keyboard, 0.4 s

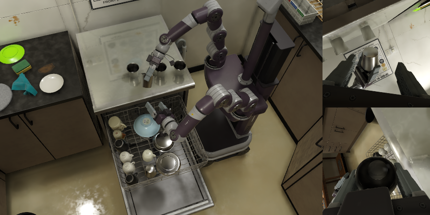R -79 1249 967, -46 66 -60, -1 67 74, 73. L -39 1282 808, -52 11 85, -73 -57 -37, 82. Base. Camera 2241, 0 85 53, 100 0 0

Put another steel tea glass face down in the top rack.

R> d2 f5 s48 k10 q1 l3 x10 L> a10 r5 w18 i2 e1 j3
